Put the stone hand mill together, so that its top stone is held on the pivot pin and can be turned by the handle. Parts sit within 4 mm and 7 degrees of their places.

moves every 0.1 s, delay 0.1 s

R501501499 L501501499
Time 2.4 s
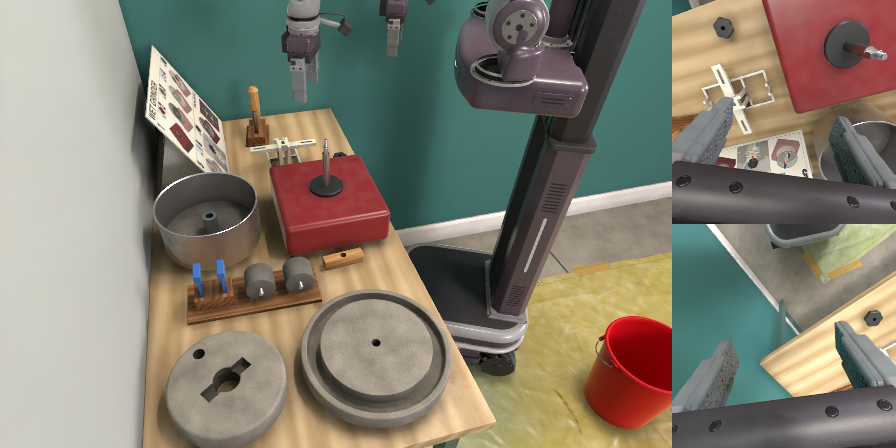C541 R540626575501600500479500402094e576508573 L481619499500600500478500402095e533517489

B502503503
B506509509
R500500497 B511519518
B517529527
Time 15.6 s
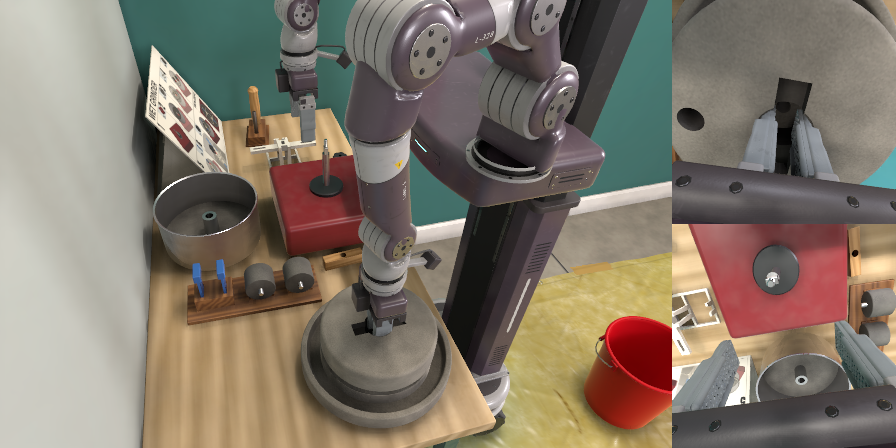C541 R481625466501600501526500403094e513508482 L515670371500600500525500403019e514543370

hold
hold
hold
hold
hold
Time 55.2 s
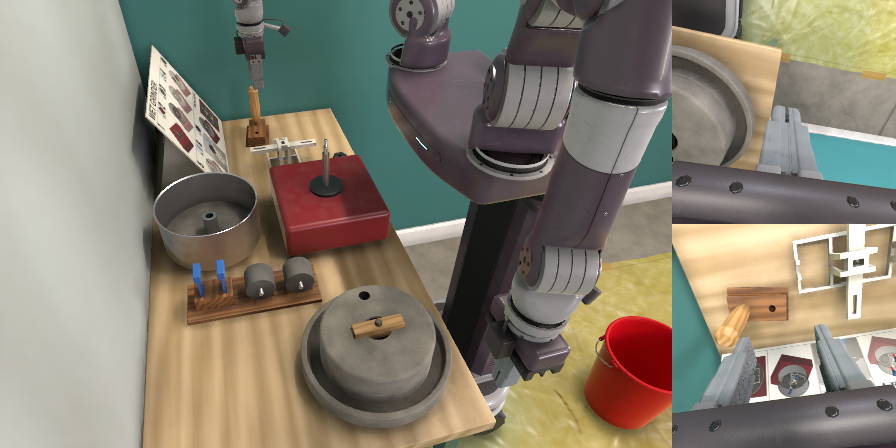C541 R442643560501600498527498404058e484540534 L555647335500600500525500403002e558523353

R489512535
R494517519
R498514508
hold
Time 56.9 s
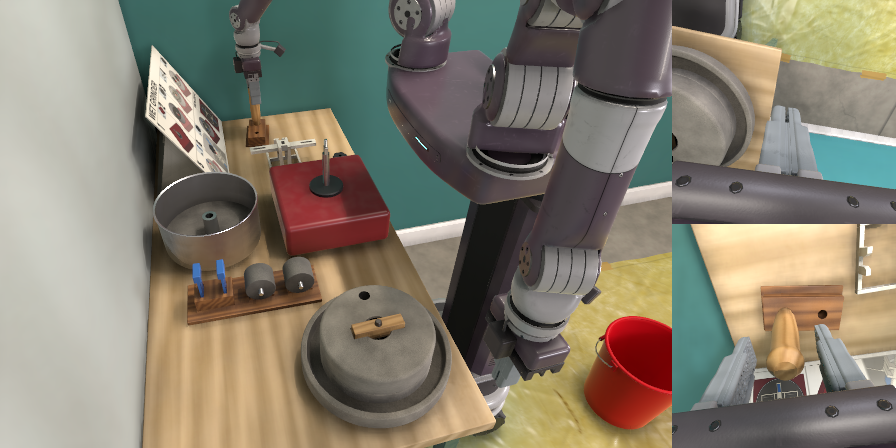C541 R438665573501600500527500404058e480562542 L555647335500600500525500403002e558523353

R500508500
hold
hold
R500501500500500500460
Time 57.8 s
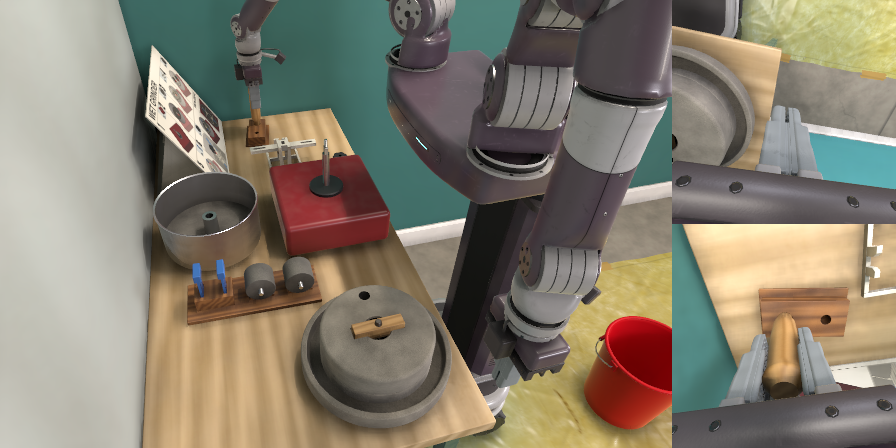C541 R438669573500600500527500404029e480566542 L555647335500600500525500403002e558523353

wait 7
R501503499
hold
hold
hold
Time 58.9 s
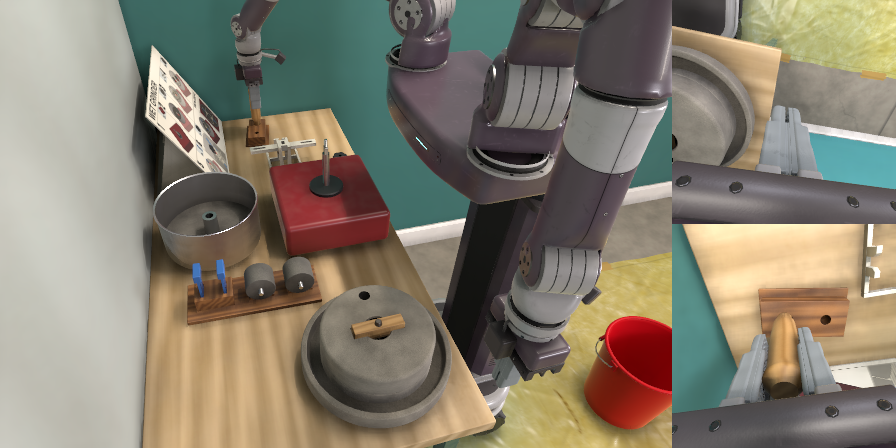C541 R438669573500600500527500404028e480565542 L555647335500600500525500403002e558523353

R501492500
R501479499
R501464497
R504457491500500500500
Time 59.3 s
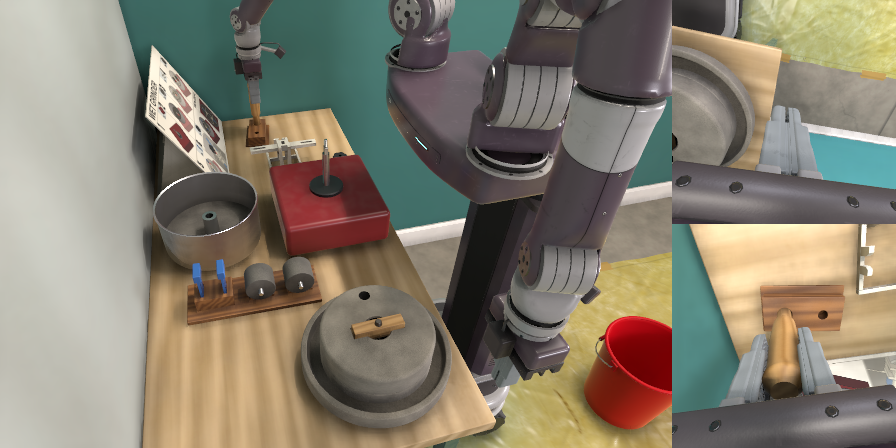C541 R438660572500600500527500404028e481558541 L555647335500600500525500403002e558523353

R510463475
R517475459
R521486450
R522491447
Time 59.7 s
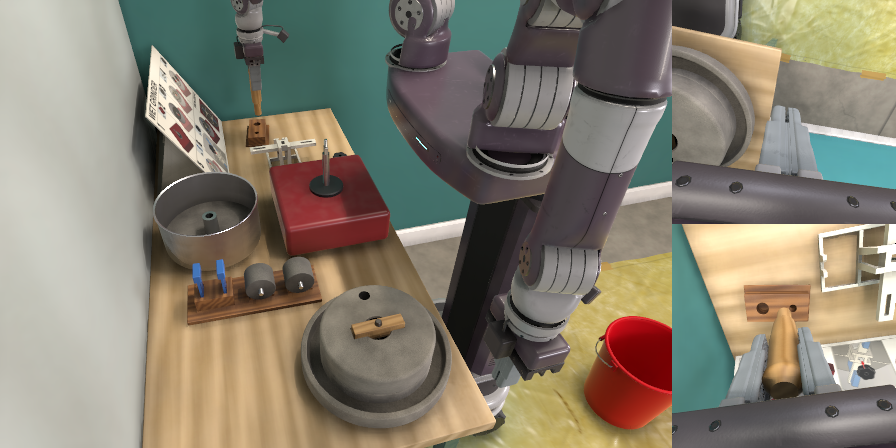C541 R444648558499600501527501404028e485539532 L555647335500600500525500403002e558523353

R522493446
R522494446
R522495446
R522495446
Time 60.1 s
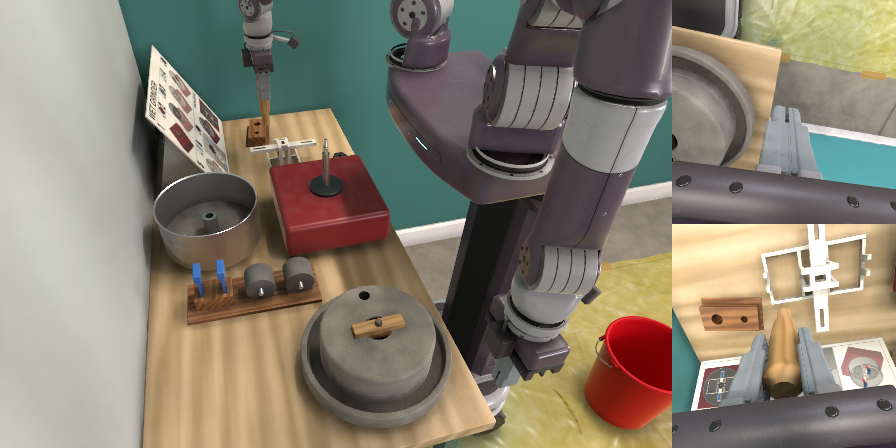C541 R453644535500600501527501404028e488528519 L555647335500600500525500403002e558523353

R522495446
R522496446
R522496446
R522497445
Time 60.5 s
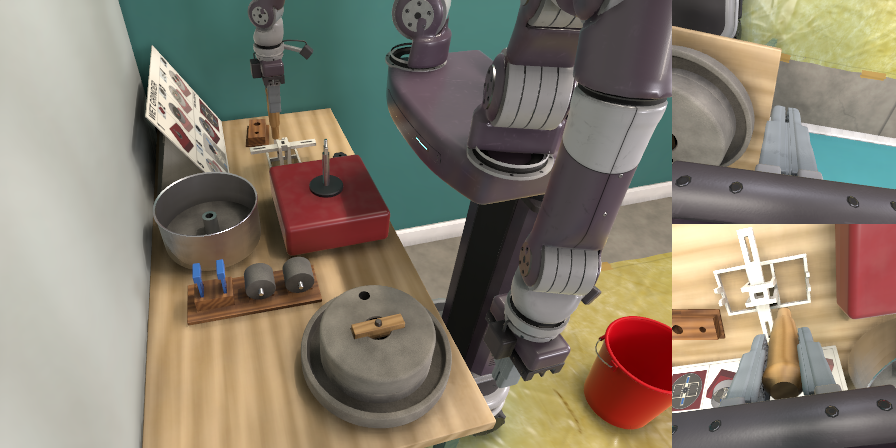C541 R461642516500600502527502404028e492523509 L555647335500600500525500403002e558523353

R522498445
R522500446498500500500
R522501445
R523501445
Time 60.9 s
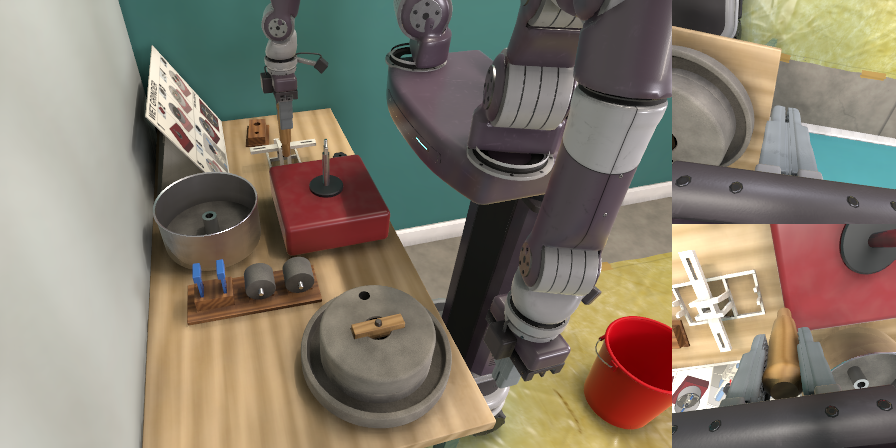C541 R470640493499600502527502404028e496518495 L555647335500600500525500403002e558523353

R523501445
R523502445498500499500
R522502445
R522502445
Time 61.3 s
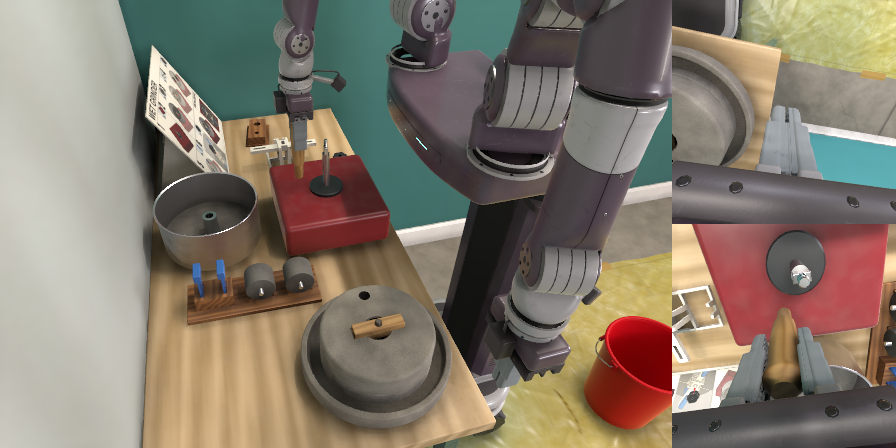C541 R479640470499600502526502404028e501517481 L555647335500600500525500403002e558523353

R522501446
R523501446
R523501445
R522501445
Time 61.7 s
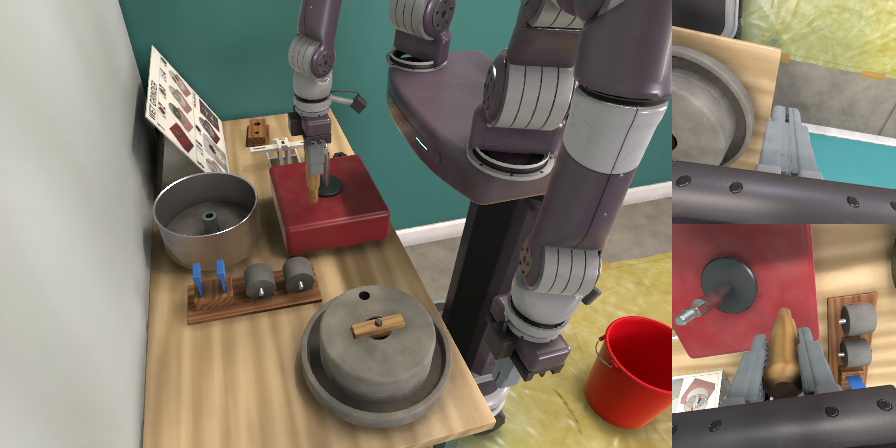C541 R489640448499600502526502404028e508517467 L555647335500600500525500403002e558523353

R523502445
R523502445
R523501446498500499500
R522500446
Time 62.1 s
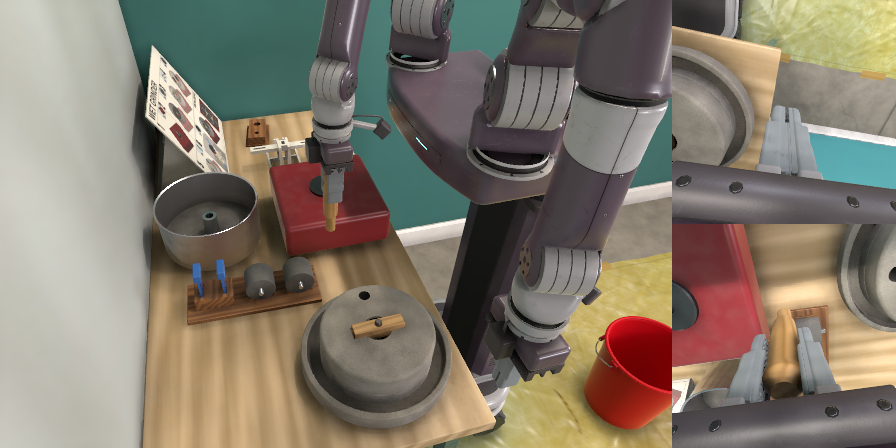C541 R499640422499600501526502404028e516521452 L555647335500600500525500403002e558523353

R522501446
R522501446499500499500
R522502447
R520505452
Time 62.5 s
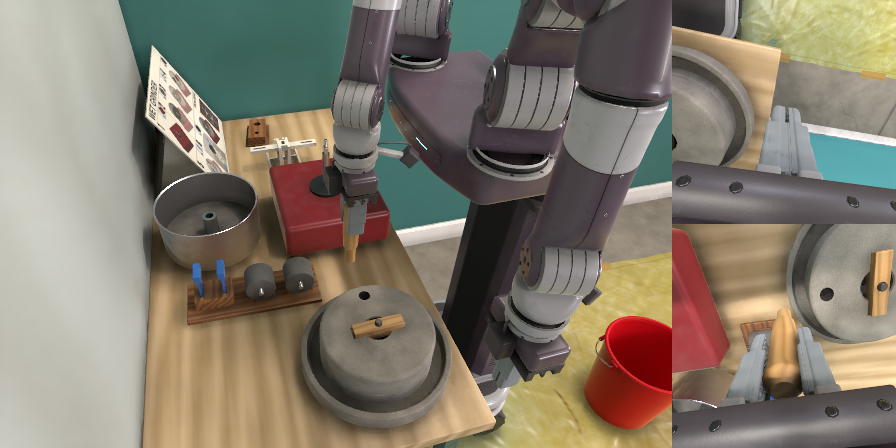C541 R507639402499600501526502403028e520525443 L555647335500600500525500403002e558523353

R514511466
R508515481
R503512492
hold
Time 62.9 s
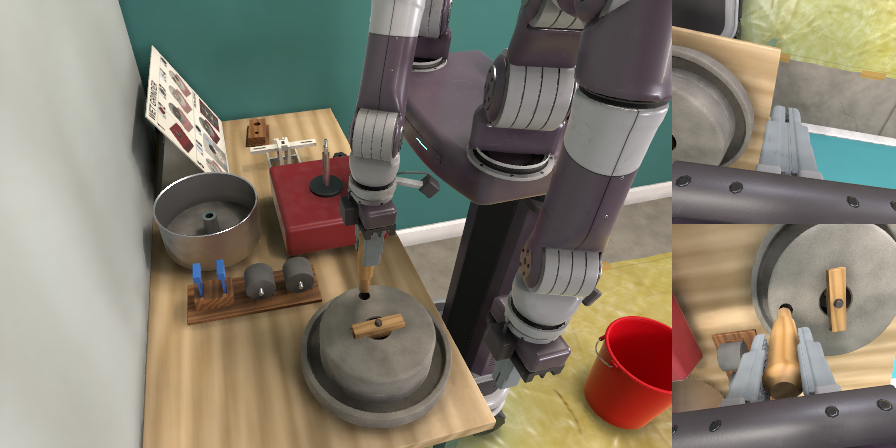C541 R512644390500600501526501403028e524533434 L555648335500600500525500403002e558523353

hold
hold
hold
hold
R500500501
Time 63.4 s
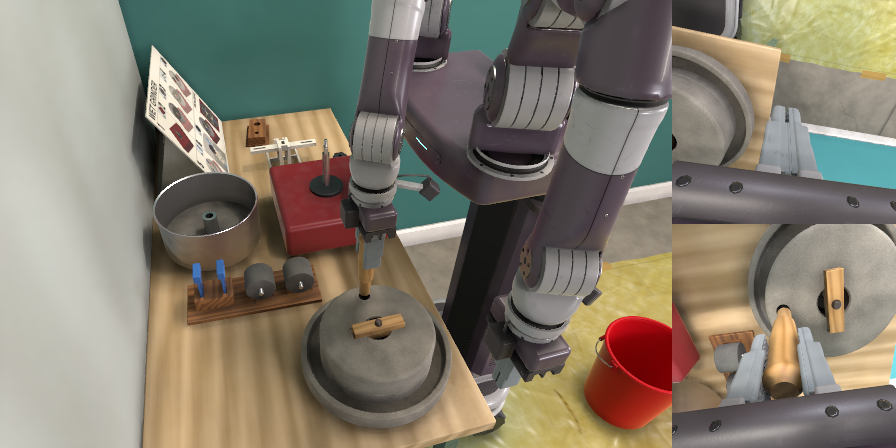C541 R512644390500600500526501404028e524534434 L555647335500600500525500403002e558523353

hold
hold
hold
R499507502
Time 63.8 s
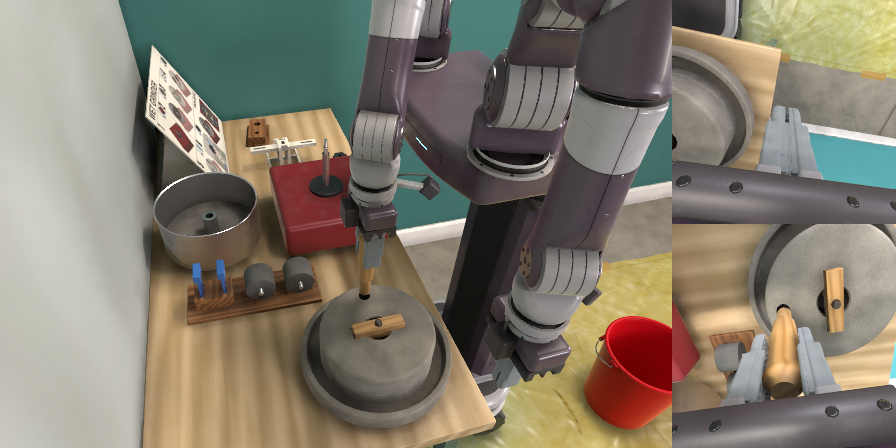C541 R512643390500600501526501404028e524533434 L555647335500600500525500403002e558523353

R499512502
R500514502499500499500
R500513501
R500512501
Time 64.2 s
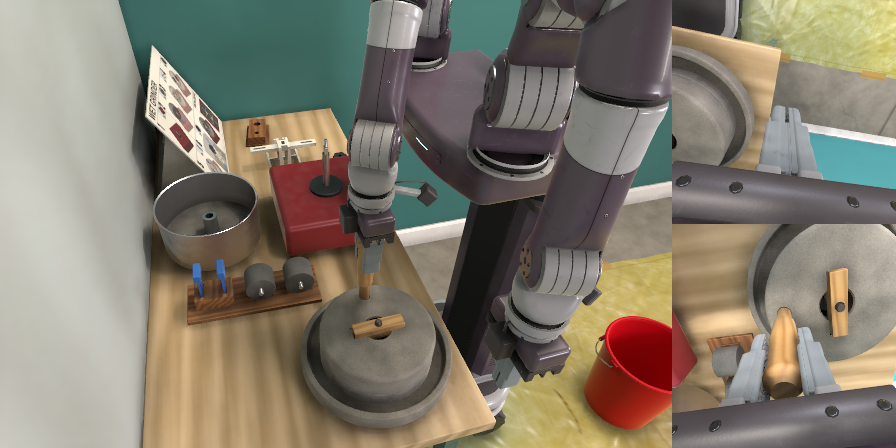C541 R512648390501600500526500403028e523536433 L555647335500600500525500403002e558523353

R500512501
R500512501
R500512501
R500512500
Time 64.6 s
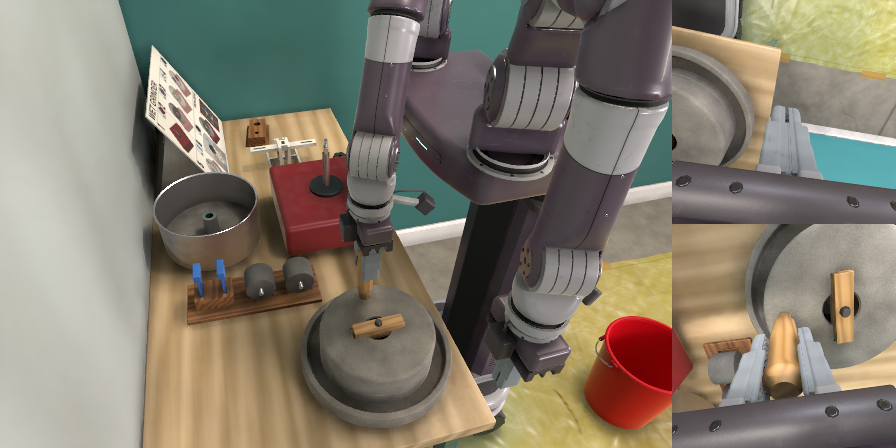C541 R512652390501600500526500403028e522539432 L555647335500600500525500403002e558523353

R500512501
R500507501
R500506501
hold
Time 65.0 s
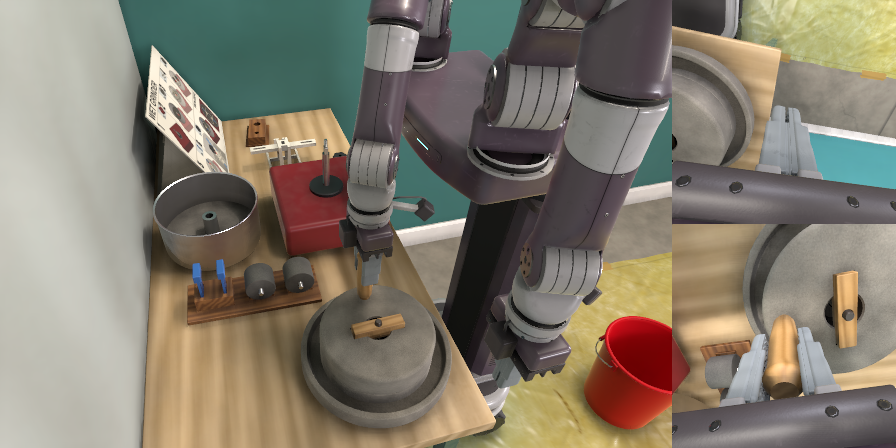C541 R512654390501600500526500404028e522541430 L556647335500600500525500403002e558523353

hold
R500501500
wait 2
R500501501
R500501501500500500531
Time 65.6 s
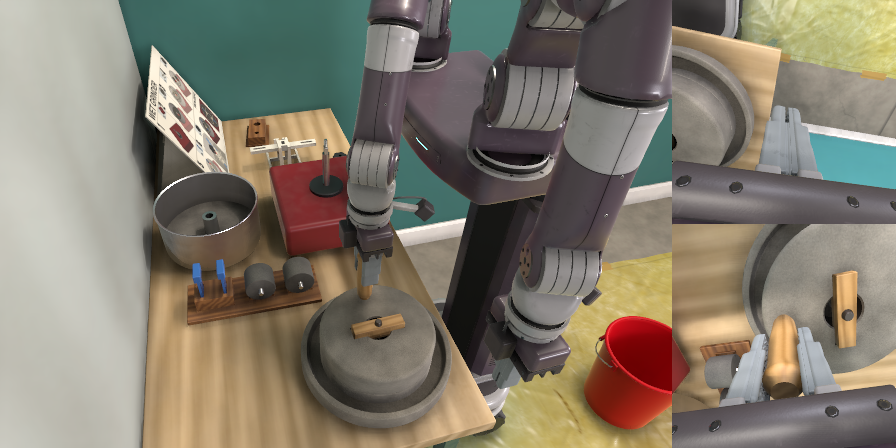C541 R512654390501600500526500404028e522541430 L555647335500600500525500403002e558523353

hold
hold
hold
R500499501
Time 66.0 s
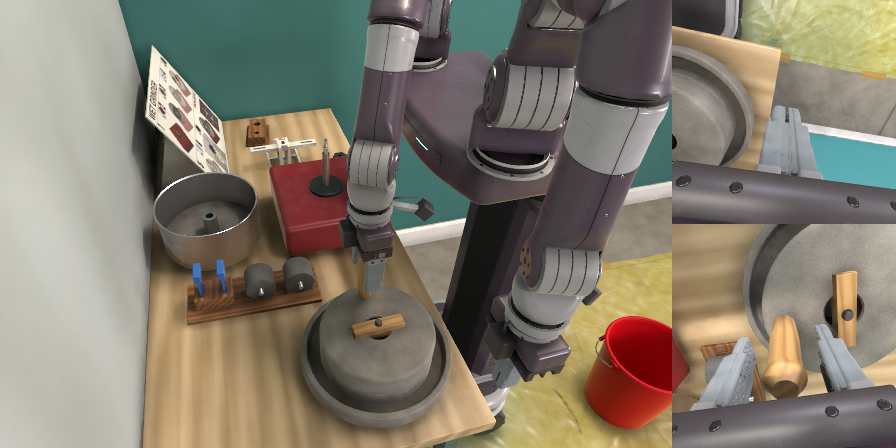C541 R512654390501600500526500404059e522541430 L555647335500600500525500403002e558523353

R500492502
R500480501
R500465502
R500454502
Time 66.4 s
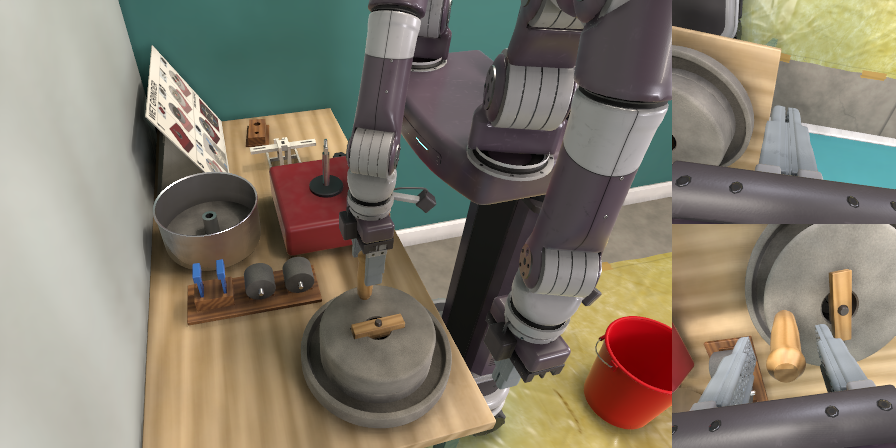C541 R512646390501600500526500404059e523535434 L555648335500600500525500403002e558524353

R500451502
R500455501
R500465501
R500479502
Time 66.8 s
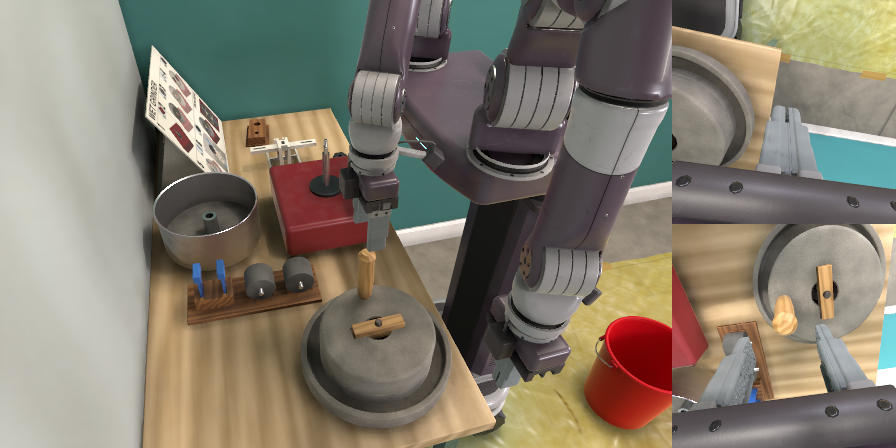C541 R512627390500600499526499404059e525523441 L555647335500600500525500403002e558523353

R500492501
R500499501
hold
hold
hold
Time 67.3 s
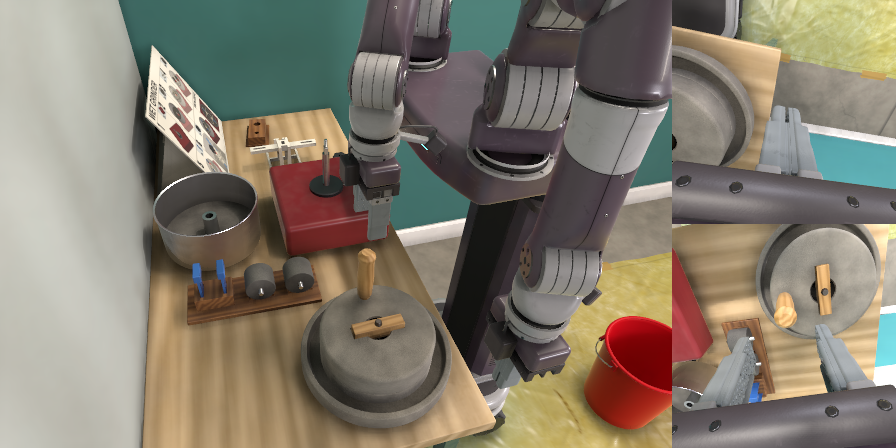C541 R512624390501600500526500404059e525522442 L555647335500600500525500403002e558523353

hold
R500503501
hold
hold
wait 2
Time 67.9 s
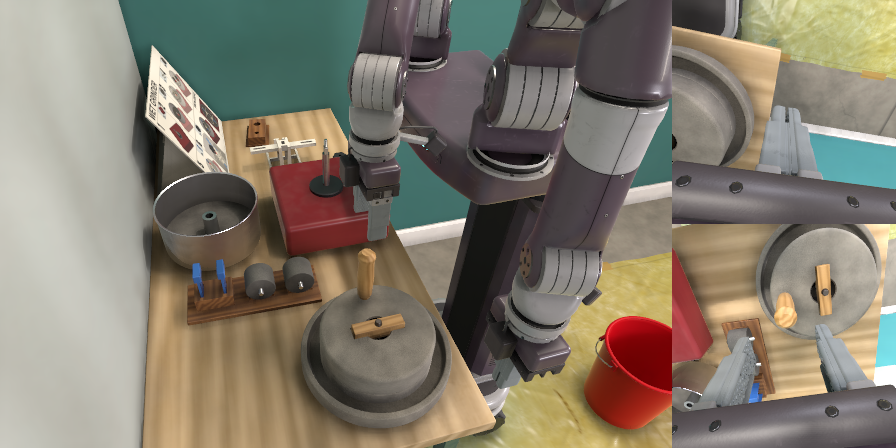C541 R512625390501600500526500403059e525522442 L555647335500600500525500403002e558523353

hold
hold
hold
hold
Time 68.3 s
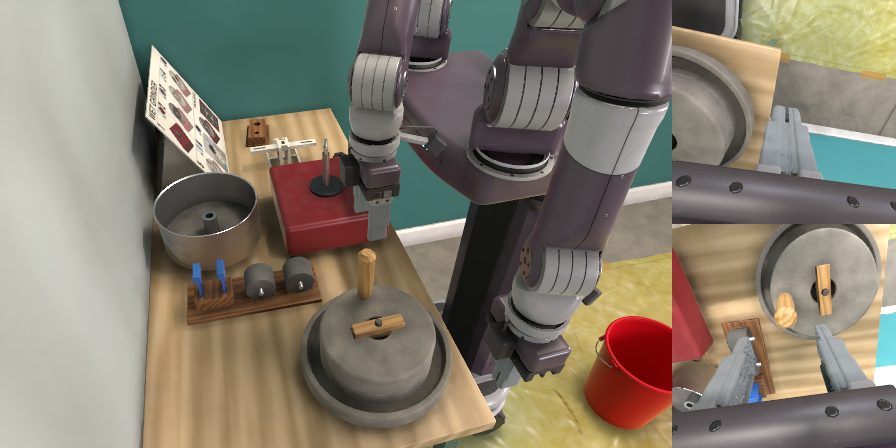C541 R512625390501600500526500403059e525522442 L555647335500600500525500403002e558523353

hold
hold
hold
hold
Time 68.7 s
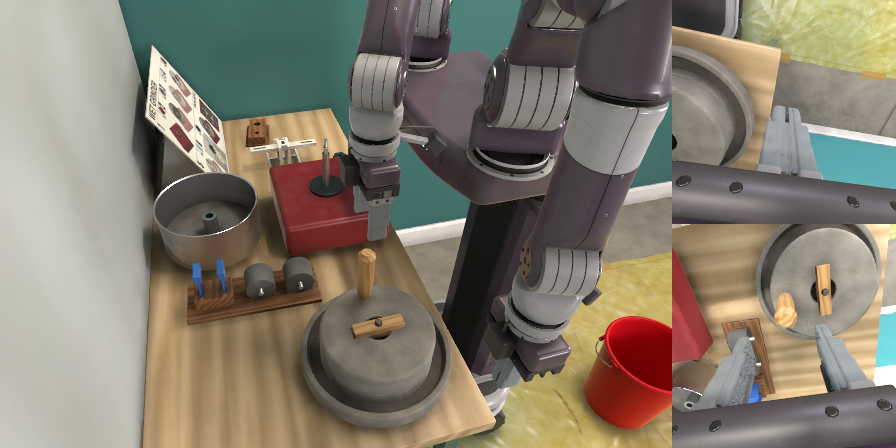C541 R512625390501600500526500403059e525522442 L555647335500600500525500403002e558523353

done
